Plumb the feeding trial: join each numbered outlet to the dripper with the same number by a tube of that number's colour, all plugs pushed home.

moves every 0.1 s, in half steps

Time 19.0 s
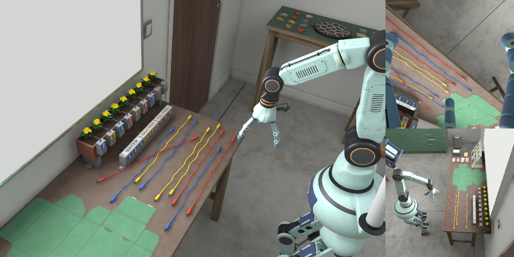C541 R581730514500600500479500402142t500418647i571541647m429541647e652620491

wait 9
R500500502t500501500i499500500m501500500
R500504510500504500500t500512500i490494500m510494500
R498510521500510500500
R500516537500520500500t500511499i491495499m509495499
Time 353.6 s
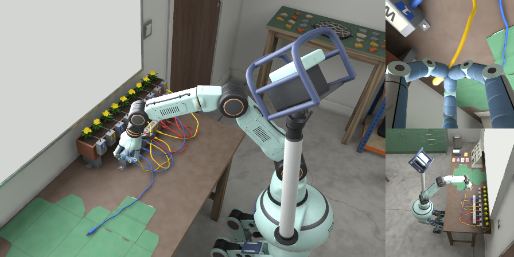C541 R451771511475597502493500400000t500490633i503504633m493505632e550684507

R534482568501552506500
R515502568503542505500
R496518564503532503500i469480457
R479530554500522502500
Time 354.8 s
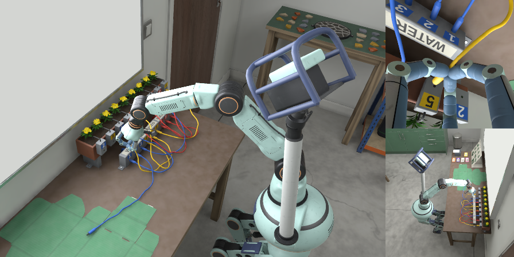C541 R448777533473596513457500410000t500490633i503504633m493504633e546689513

R494502501500498500500
R490504502502494502500
R488504501502492502500
R488502501500494502500
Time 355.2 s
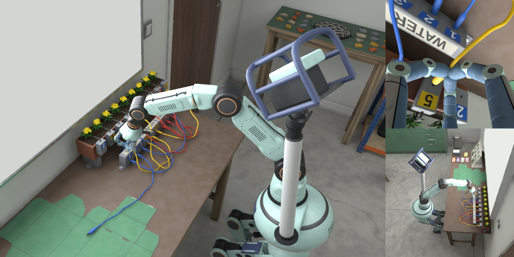C541 R446778534472595512460500408000t500490633i503504633m493504633e545690514

R492502502500496502500
hold
R500500500
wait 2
R498500500
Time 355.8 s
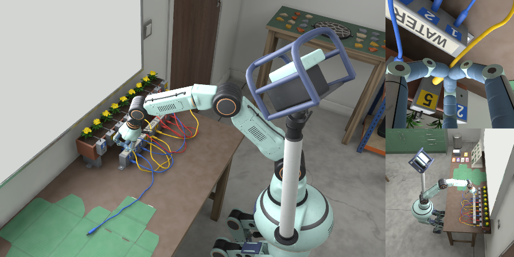C541 R445778534471595512461500408000t500490633i503504633m493504633e545690514

R496502501
R494504501
R492504502
R492504502
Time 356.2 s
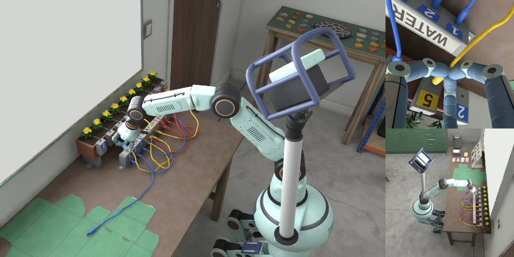C541 R443778534471595512461500408000t500490633i503504633m493504633e544692514

R492504502
R492504502500500502500
R490502502
R490500502501500504500
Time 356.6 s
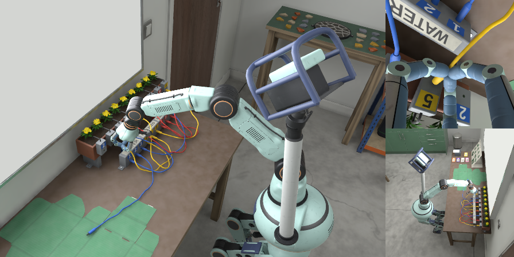C541 R441779535470595513461500408000t500490633i503504633m493504633e543693514

R491500504503500505500
R491500506504500507500
R489500505504500507500
R489500507503500505500
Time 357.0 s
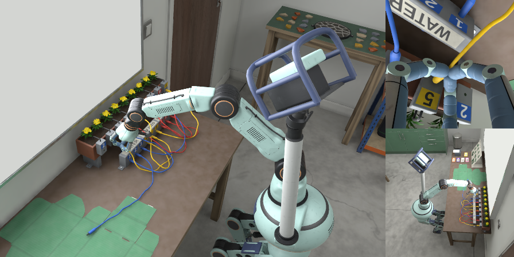C541 R440779535466593515461501408000t500490633i503504633m494504633e543693514

R485498507503500505500
R484498510501500506500
R484500510501500506500
hold
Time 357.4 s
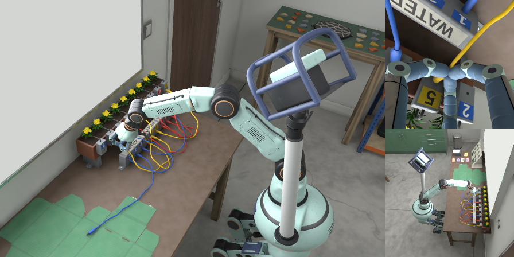C541 R439779536464592516461501408000t500490633i503504633m494505633e543693514

R489498507
hold
hold
R497498503t500523479i472481463m525485467
R502500500t500511490i486489482m513492484
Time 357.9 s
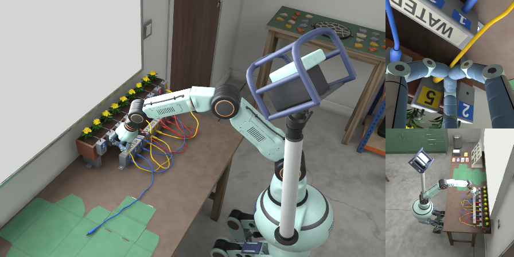C541 R439779536463592516461501408000t500490633i503504633m493505633e543692514

R504500499500500500500t500495498i507501496m495502497
R503498497t500489500i515506499m488506500
R503498497t500488501i518507500
R507494496i515507502
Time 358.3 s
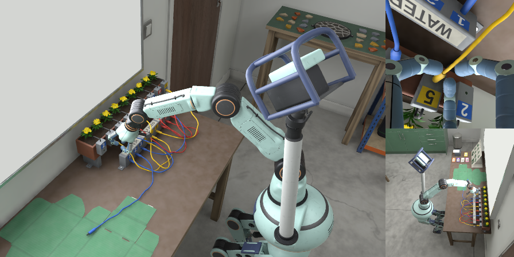C541 R440779535463592516461501408023t500479632i517509632m484509632e544691514

R513486493500498498500t500497500i505503501
R520478487500494498500
R526468480499486496500t500501500
R528460469499474494500
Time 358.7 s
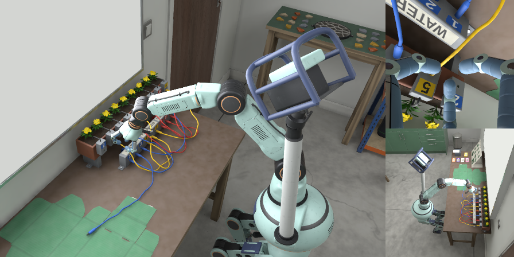C541 R445773532464592513469501405027t500478632i519511632m482510633e548687513

R525456457496462493500
R521460448497454488500
R511464440499448486500
R502472434499446486500
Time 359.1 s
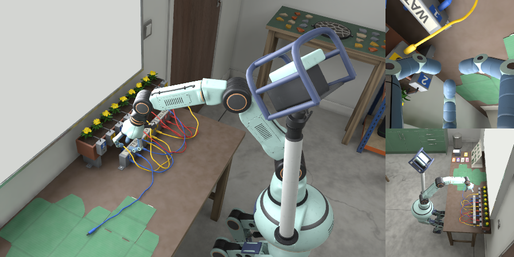C541 R448765519469595500504501400027t500479632i519511632m482510633e552683511

R495478431499444488500
R490482428501444487500
R486486427503444487500
R484492428504446489500
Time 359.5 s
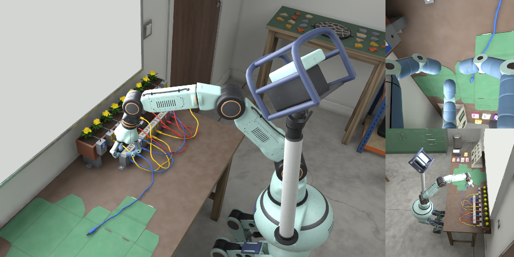C541 R447761503481598491545501411027t500479632i519511632m482510633e546687507

R482494426504450489500
R483494424504456491500
R484498428505466493500
R488498437503478497500
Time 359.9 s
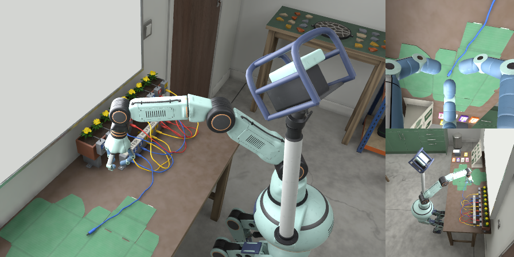C541 R443760487490599490569500428027t500479632i519511632m482510633e538697500

R492500457500490498500
R496498472500496500500
R497500486
hold
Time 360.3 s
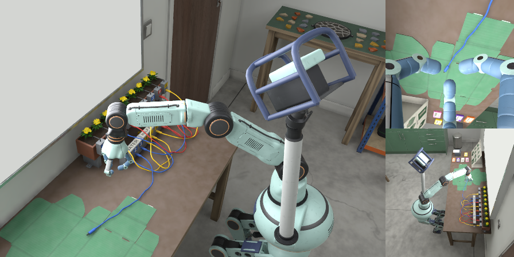C541 R443760482490599491572501430027t500479632i519511632m482510633e536700496

hold
R500500500
hold
B500505500
B501512501
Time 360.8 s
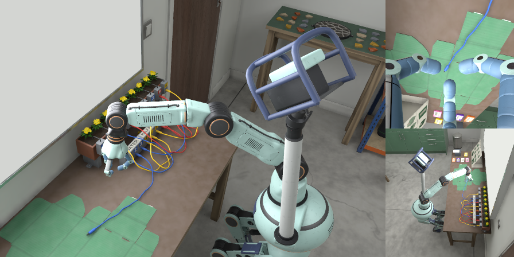C541 R442760481490599490572500430027t500479632i519511632m482510633e535700496

B502520502
B503526502
B503530502
B503530502
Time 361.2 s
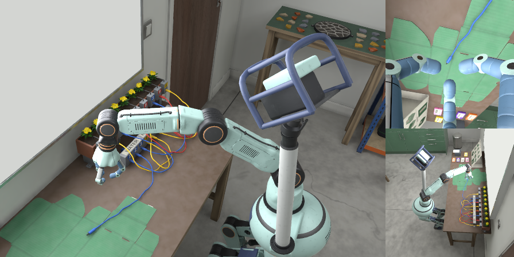C541 R436760470490599490572500431027t500479632i519511632m482510633e530700486

B502526501
B502521501
B501513501
hold
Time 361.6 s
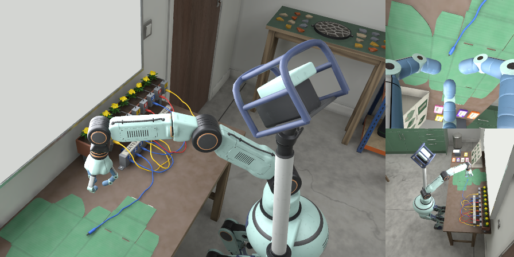C541 R432760462490599491572501431027t500479632i519511632m482510633e525700478

hold
hold
hold
hold
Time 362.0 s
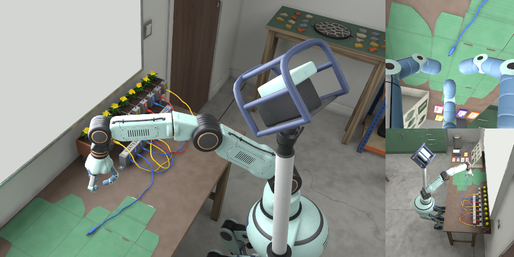C541 R432760463490599490572500431027t500479632i519511632m482510633e525700478

hold
R500502500
R500510492
R502524481
R502546473
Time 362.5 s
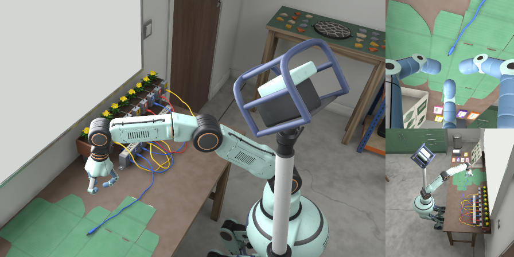C541 R432763461490599490572500431027t500479632i519511632m482510633e525700477

R501568469
R499590467
R497606470
R495610477
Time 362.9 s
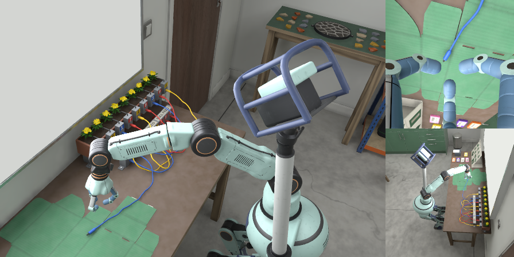C541 R432782454490599490572500431027t500479632i519511632m482510633e523704474

R494600483
R493580489
R494562493
R497538495
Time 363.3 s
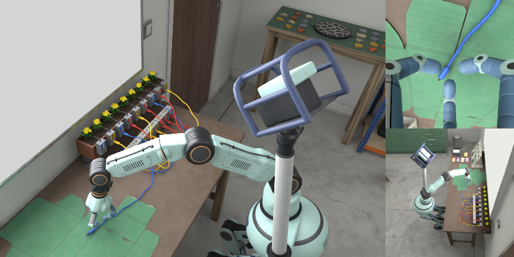C541 R431800451490599490572500431027t500479632i519511632m482510633e519712473

R500520498
R500508500
hold
hold
R500500498
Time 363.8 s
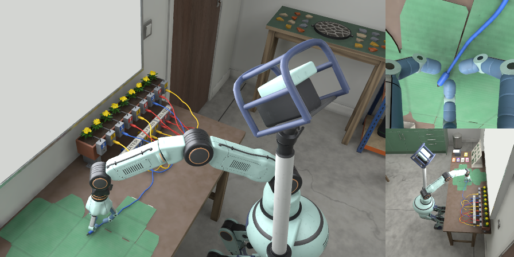C541 R431802451490599490572500431027t500479632i519511632m482510633e518713473

R499502494
R498502492
R498502490
R500502490500502500500
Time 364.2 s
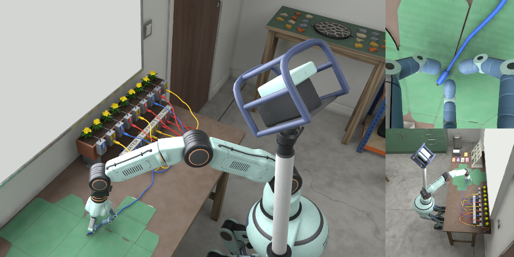C541 R431803449490599490572500431027t500479632i519511632m482510633e518714472

R500504490
R499504488
R497504488
R498506490
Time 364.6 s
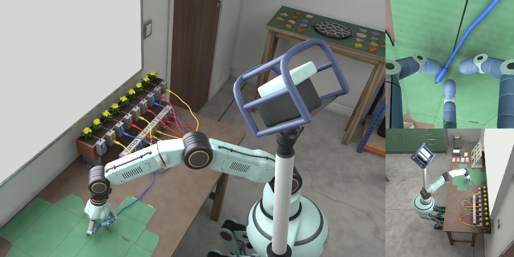C541 R430804447490599490572500430027t500479632i519511632m482510633e518715470

R500508492
R501510496
R500510500
R498510500
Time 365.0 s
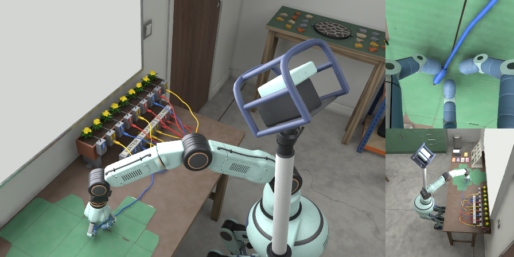C541 R430806446490599490572500430027t500479632i519511632m482510633e517716470

R500510500
R500510500
R500508500i499500501
R500508500
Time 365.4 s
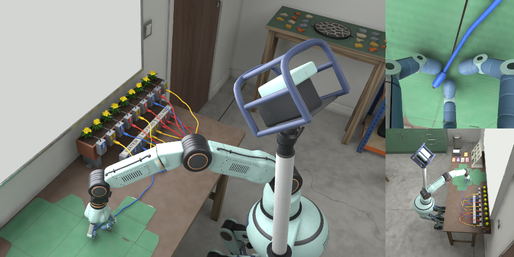C541 R430807446490599490572500430026t500479632i518511631m482510633e517717470

R500500500
hold
Ri501500502
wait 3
R500502502t500505500i496497500m504498500
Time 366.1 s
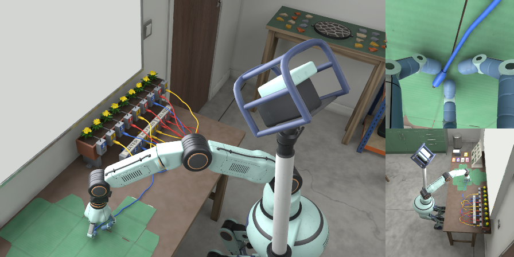C541 R430807446490599490572500430026t500479632i518511633m482510633e517716470

hold
R498502502i496497500m504498500
Rt500504500i496498500m504497500
Ri496498500m504497500
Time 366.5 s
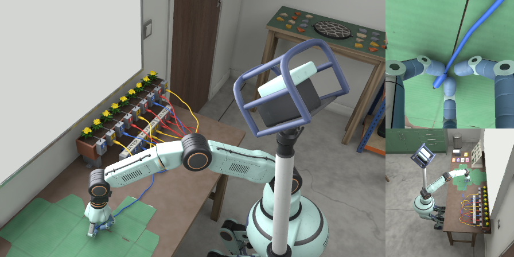C541 R430807446490599490572500430014t500485632i513508632m486508633e517716470

Rt500504500i496498500m504497500
Rt500504500i496498500m505498500
Rt500499500i496498500m500500499
Ri496497500m499500499
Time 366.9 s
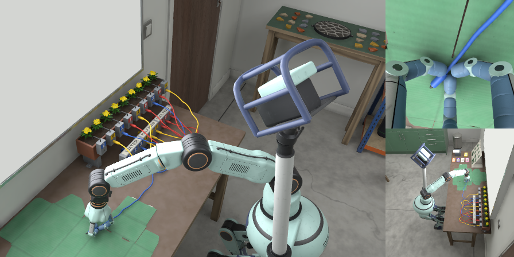C541 R430807446490599490572500430008t500486633i508505632m489507633e517716470

Ri496497500
Ri496497500
Ri496498500
Ri495497500
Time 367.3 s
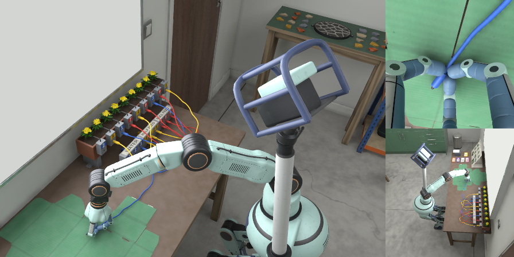C541 R430807446490599490572500430007t500485633i505503633m488507632e517716470

Ri495497500
R500498500t500506497i493496494m507496496
R500494500t500516489i482490480m519489484
R500484500t500524480i474485464m528484470
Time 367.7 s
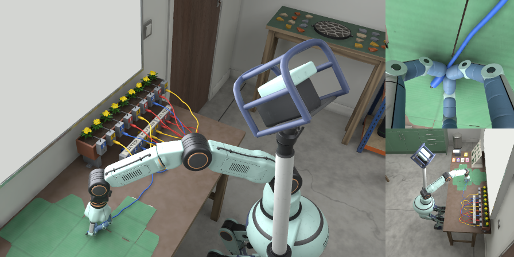C541 R430806446490599490572500430001t500487632i502502632m491505631e517716470

R500474500t500524480i473484463m527485470
R500468500t500520484i476485470m523487476
R500470500t500517488i478487477m519489481
R500484500t500515490i480488480m518490483
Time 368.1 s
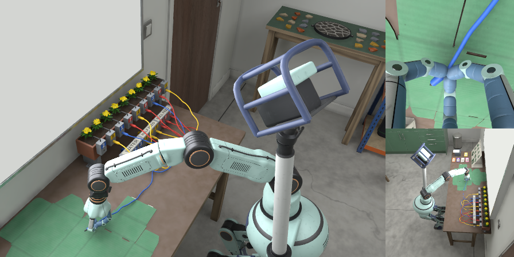C541 R430800446490599490572501430000t500488632i502502632m493505632e518713470

R500494500t500516489i479487478m518489482
Rt500517488i478487477m519488481
R500500500i478486476m520488480
R502498502500502500500t500518486i477486474m521487478
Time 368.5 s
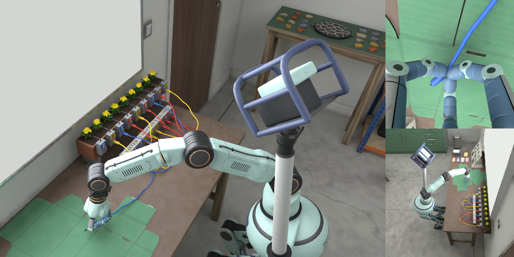C541 R430799446490599490572500430000t500489632i502503633m493505632e519713470

R504490507500504500500t500519486i476485473m521487477
R507478515498508500500t500519485i476485472m522487476
R515460529498518500500
R522444542498528502500t500520484i475484470m523486475
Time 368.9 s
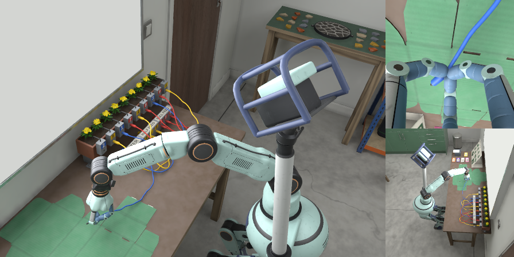C541 R433793451488599490564500423000t500489632i502503633m493505632e521707472

R527432557498538502500m523486474
R532426569497544503500t500521483i474484468m524485473
R535430576497548505500t500523481i472482464m526484469
R537436584499552504500t500524478i471481459m528483465
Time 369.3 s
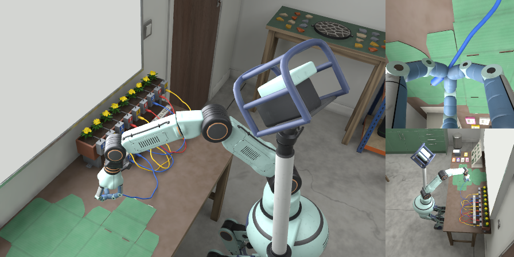C541 R439778467482598493534500406000t500489632i502503633m493505632e532691480

R536446586499552504500t500525478m528483464
R535456593499552504500i470481458
R530468600501552504500
R525478603501550504500t500525477
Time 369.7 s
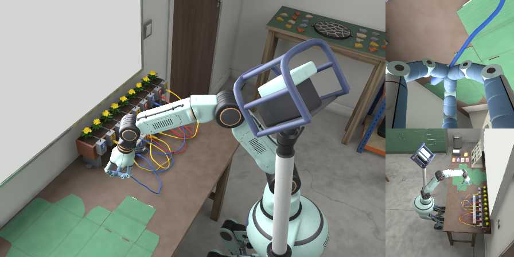C541 R446769488477597501495499400000t500490632i502503633m493505632e543680487

R512494602501546504500m528483463
R500508602503542503500
R486522593503532503500
R476528577503522503500
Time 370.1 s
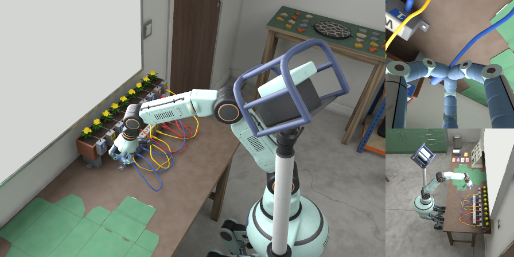C541 R445771509475597508468499405000t500490632i502503633m493505632e543681493

R470530560502512502500
R469530544
R472526529500502500500
R477520517
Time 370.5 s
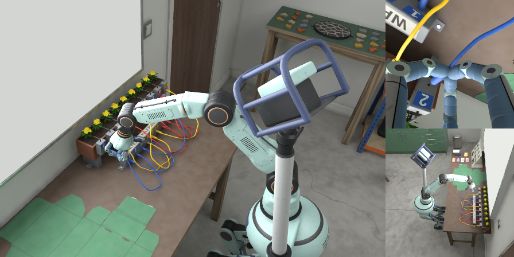C541 R439777518476597509464500407000t500490632i502503633m493505632e536688497

R486512509
R491508506
hold
hold
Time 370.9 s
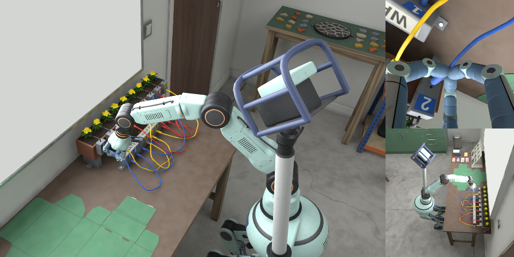C541 R437779519476597509464500407000t500490632i502503633m493505632e534691498

hold
R498498498504496507500
R494498499505494511500
R492500500504496507500
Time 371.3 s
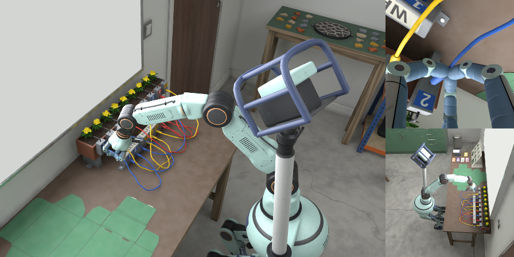C541 R436778519470595511466500406000t500490632i502503633m493505632e536689498

R490504502
R490506502
R492504502
R492504502500500502500
